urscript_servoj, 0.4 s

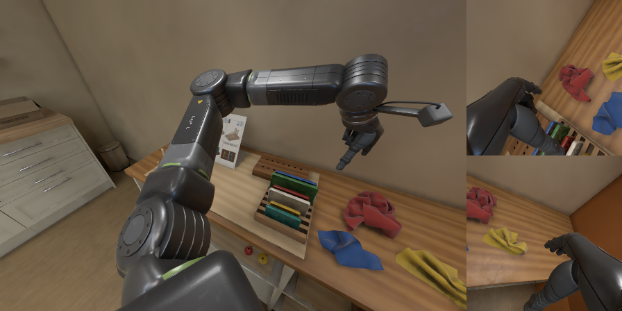R joints 111 49 -92 108 -106 79 -119, 503 -191 312, 0 0 -100, 100 0 0, 96, tips 15 -12 123, 21 106 124, 4 106 125, -13 107 122, -28 104 102. L joints 122 50 -100 108 82 -78 60, 490 201 351, 0 0 -100, -100 0 0, 72, tips 15 12 123, 15 -105 124, 6 -44 74, -10 -40 66, -22 -39 59. Torso joints 325. Base. Head 60 36. Camera 46 76 612, 40 70 -59, 86 -51 -2
servoj([1.9317, 0.8519, -1.6100, 1.8924, -1.8478, 1.3833, -2.0708]) # right
rq_move(0) # right
set_thumb([0.015, -0.012, 0.123]) # right
set_index([0.021, 0.106, 0.124]) # right
set_middle([0.004, 0.106, 0.125]) # right
set_ring([-0.013, 0.107, 0.122]) # right
set_little([-0.028, 0.104, 0.102]) # right
servoj([2.1380, 0.8689, -1.7433, 1.8884, 1.4333, -1.3554, 1.0391]) # left
rq_move(65) # left
set_thumb([0.015, 0.012, 0.123]) # left
set_index([0.015, -0.105, 0.124]) # left
set_middle([0.006, -0.044, 0.074]) # left
set_ring([-0.010, -0.040, 0.066]) # left
set_little([-0.022, -0.039, 0.059]) # left
set_torso([0.325])
set_base([0.000, 0.000, 0.0000])
set_head([1.0409, 0.6251])

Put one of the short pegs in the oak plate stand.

servoj([1.9323, 0.8522, -1.6098, 1.8939, -1.8478, 1.3841, -2.0699]) # right
servoj([2.1460, 1.1124, -1.7363, 2.0707, 1.4140, -1.3676, 0.9788]) # left
rq_move(129) # left
set_thumb([0.015, -0.003, 0.125]) # left
set_index([0.015, -0.085, 0.126]) # left
set_middle([0.006, -0.044, 0.075]) # left
set_little([-0.021, -0.039, 0.059]) # left
set_base([0.000, 0.000, 0.0002])
